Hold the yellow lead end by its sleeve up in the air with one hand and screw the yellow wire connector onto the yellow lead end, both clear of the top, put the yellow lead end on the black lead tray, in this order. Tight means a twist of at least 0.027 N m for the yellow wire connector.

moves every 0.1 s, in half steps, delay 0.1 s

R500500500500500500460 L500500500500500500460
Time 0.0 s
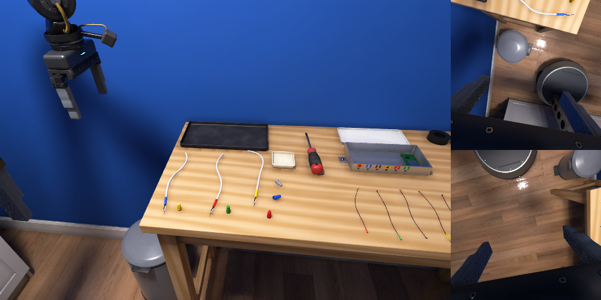C538 R436563284500600500512500599110e401484230 L419573389500600500488500401110e363485413

R502500501501500498460 L504504498500500497460
R503504503503500500460 L513512497499500492460
R506508508508502499460e505502488 L529528496497500479500
R511512515514504499460e510504479 L546544495496500468500
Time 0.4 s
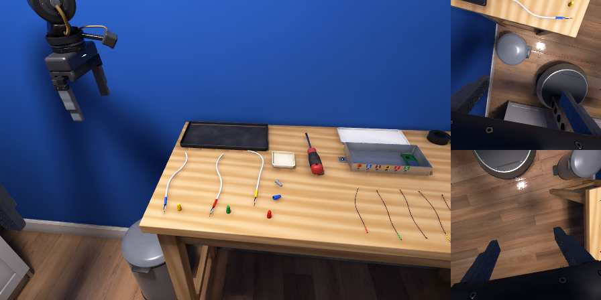C538 R437563285500600503512497599069e402484229 L422576389506600499488500401104e363488415

R516516519517504499461 L565560492495500454460
R520520522520502498500 L576570488492500444460
R522522524523504498500 L585576486492500438460
R521520525523504498500 L584574487493500437460e493658562
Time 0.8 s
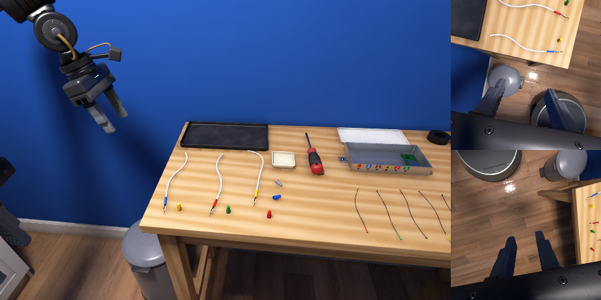C538 R441567290502599516515484598030e407488223 L436590387541591494488499401046e362510428

R520520522523504498500 L585570486492498441472e498648543
R520520522523504498500 L588564482491494448500e509628526
R520520522523504498500 L593556486488486464500e528632513
R522520524524504499500 L600548487484478481500e554674495
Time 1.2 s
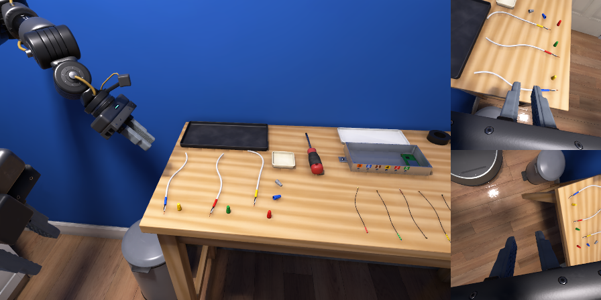C538 R445571294504595531517469594030e412496217 L454603384569571492492496400018e364538435

R520520522523504498500 L603538490480472499500e583694470
R519518521520504498500 L600528490478468513500e613664443
R517516520520502498500 L597522487478466523500
R519516518521502500500 L602518484478462526500e643556417
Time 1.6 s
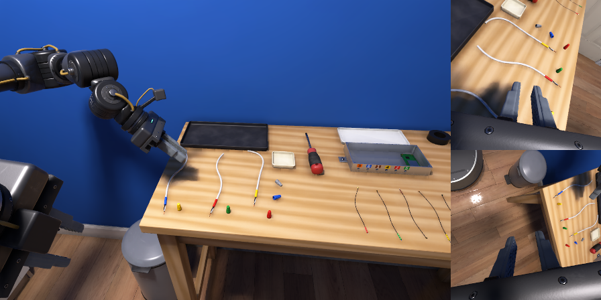C538 R449575299506590544519456588030e417503212 L474609382566575495513482403018e384570425

R520518520521504500500 L609520482478458529500e645504415
R522520521524504499500 L616520483480454530500e640464414
R522520524524504499500 L614518486481452529500e631448406
R519516521521502500500 L600516490484454526500
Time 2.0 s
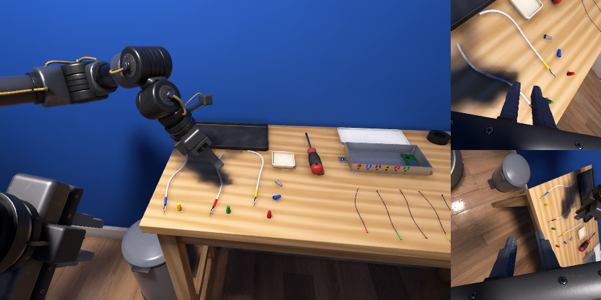C538 R454579303507582557521442579030e421513207 L497614378551586500546474415018e412567408

R516514519518502500500 L589514491486456522500
R514512517517502499500 L570512494490462521500
R511512515516502500500 L552508494490466518500
R511510512513502500500 L536506494491470516500
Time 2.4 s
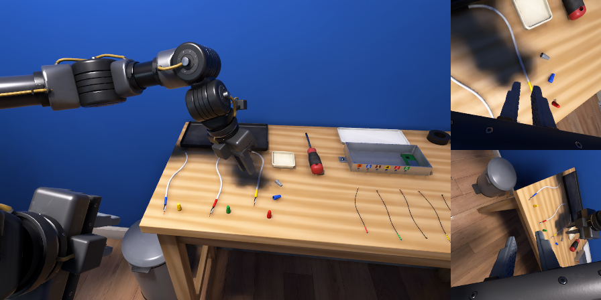C538 R457582307508574567522433571030e423520205 L512617377536593504570476433018e429560387

R511508512513502500500 L528506495491470514500
R509508511511502499500 L519502495493476512500
R508508509510502501500 L512498502494480510500
R506506508508502499500 L506494502494482508500e524450431
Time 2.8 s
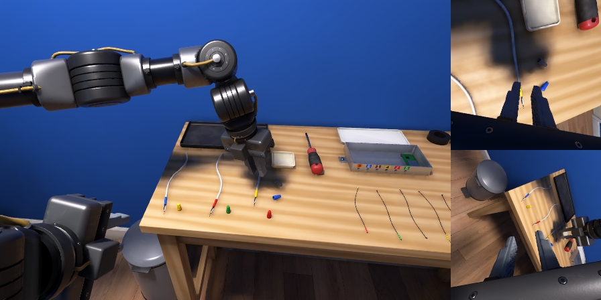C538 R459584309509569572523428566030e424526203 L517618376526596504583479448018e438549369

R505504507508500499500 L500500497495484509500e508476472
R505504507507500501500 L494506498494484510500e496502507
R505506509507500501500 L493508499493484512500e494512516
R508508512508502499500 L497502503493478512500e494512513
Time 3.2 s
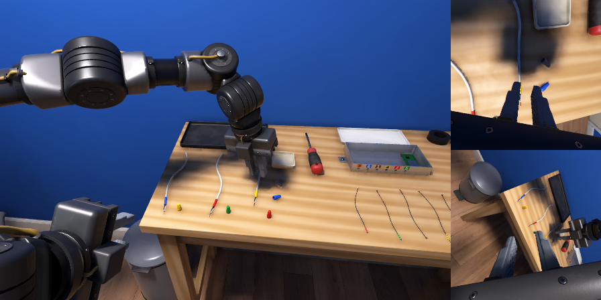C538 R460585311509565576524425561030e425530202 L516618376520598502589483459018e439547367

R511510512513502500500e504524498 L494502498491472516500e498514506
R514508512514502499500e504520498 L492500494491472516500e502516501
R509510508510502501500e501514498 L493500496494478513500e498516499
R505504507506500500500e500506500 L496500499498488509500e498512499
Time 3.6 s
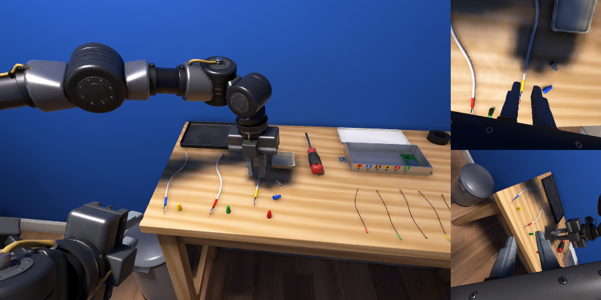C538 R462587313510558581524420555030e425534202 L515618375508600499597492476018e439550368

R500500503503500500500e500500500 L500500500499494504500
hold
hold
hold
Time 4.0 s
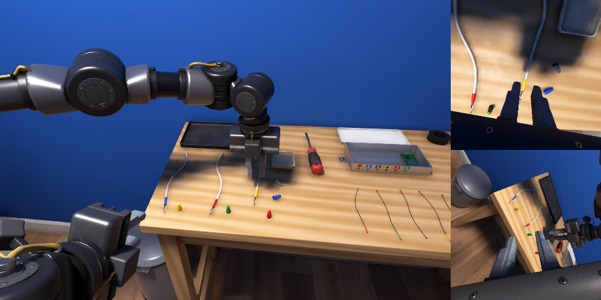C538 R463587314510557581524419554030e425534202 L515618375506600498598493479018e439551368

R500500500 L500506500
L501516498e498520499
L503530497e497542497
L504542495e495556493
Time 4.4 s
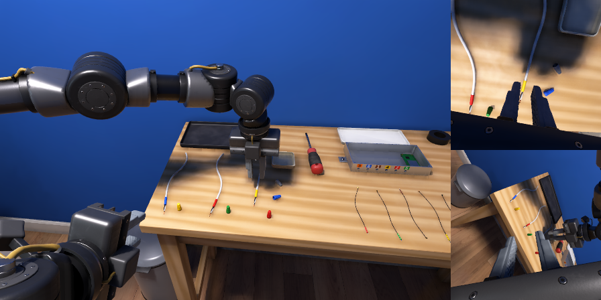C538 R463587314510557581524419554030e425534202 L515621375507600499597493479018e438554367

L503546497e495558491
L504540498e495544491
L501532498e496534492
L501522498e498524493
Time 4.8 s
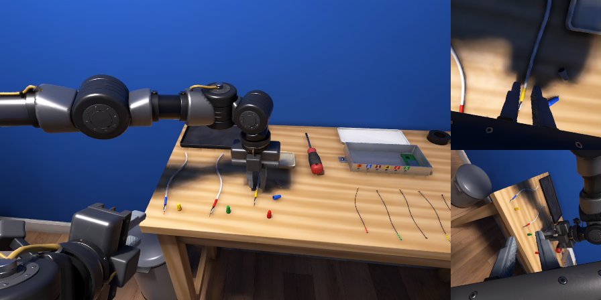C538 R463587314510557581524419554030e425534202 L516630374506600498597493479018e438564366

L501512498e497518495
L500508500e494516498
L500504500e497512497
Le498506499
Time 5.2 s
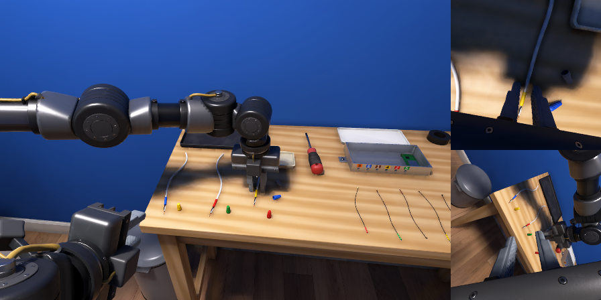C538 R463587314510557581524419554030e425534202 L516631374507600499598493479018e437567365

hold
hold
L500500500500500500482
hold
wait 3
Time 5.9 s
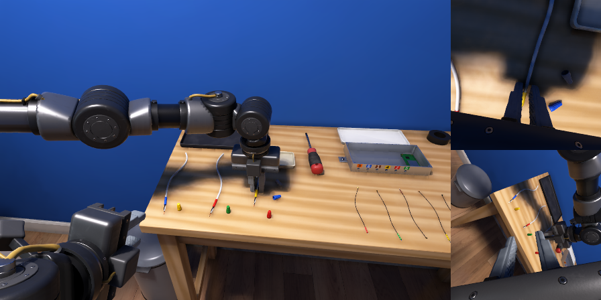C538 R463587314510557581524419554030e425534202 L516632374506600499597493479005e437567365

hold
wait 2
L500500500e500508497
Le494530492
Le492542485
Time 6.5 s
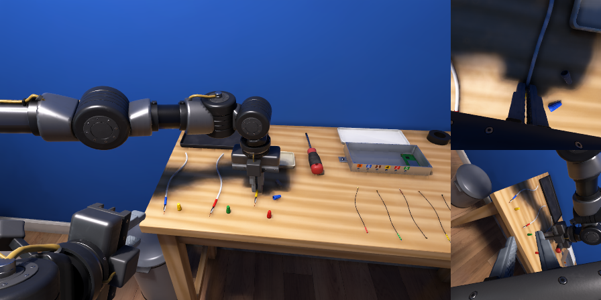C538 R463587314510557581524419554030e425534202 L516631375507600498597493479005e437570364

Le493540481
Le495526481
hold
L500500497e498510480
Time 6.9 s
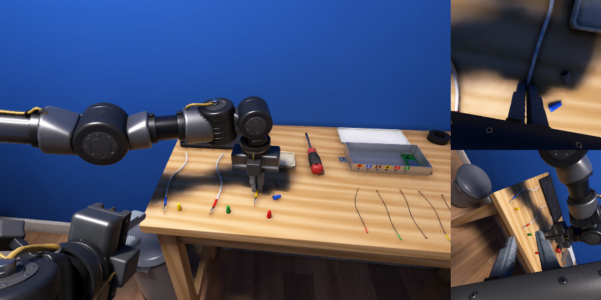C538 R463587313510557581524419554030e425534202 L516632374507600498597493479005e436575361

Le501506480
L500490497
L500476500
L500450500
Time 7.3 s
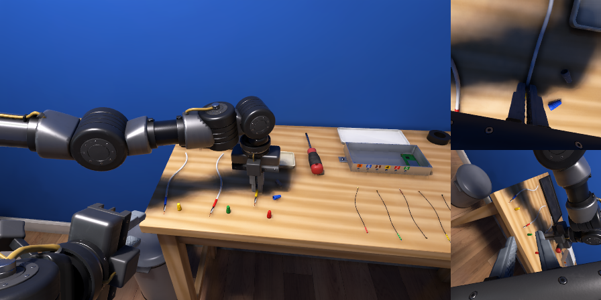C538 R463587313510557581524419554030e425534202 L516630374507600499597493479005e436576358

L502426501500500497500
L509408502501504493500
L517408501504508485500
L531420503509514474500
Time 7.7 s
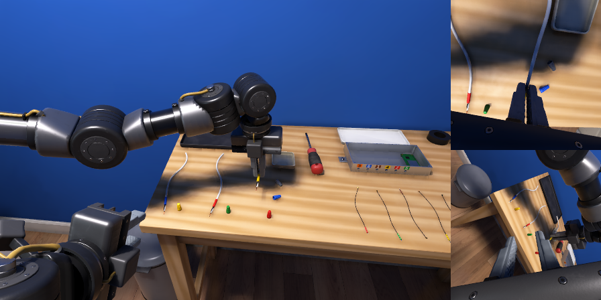C538 R463587314510557581524419554030e425534202 L517613375512599500596488476005e437574359

L546434505511520462500
L555448507515524455500
L554454504516528453500
L537464490512532461500
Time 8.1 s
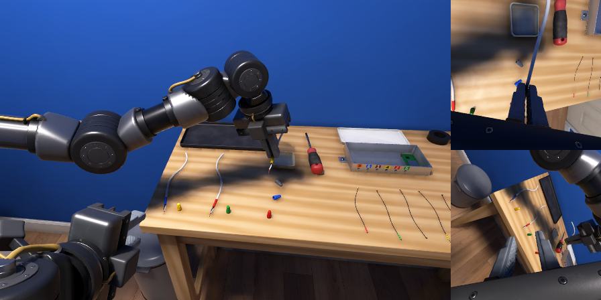C538 R463587314510557581524419554030e425534202 L529600375543590504582463456005e435580358

L512470476505534473500
L478482455491540489500
L448490438482546503500
L427496425474550512500
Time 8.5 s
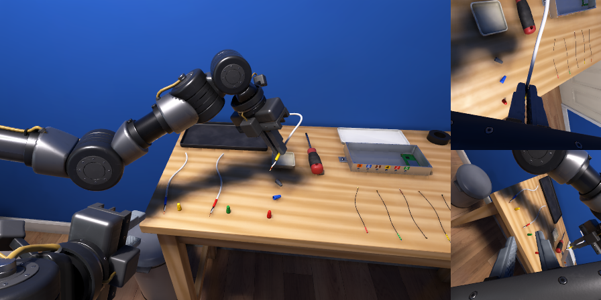C538 R463587314510557581524419554030e425534202 L525597368549586488566454440005e433586350

L418500421470552517500
L426500430473546517500
L455498457484528510500
hold
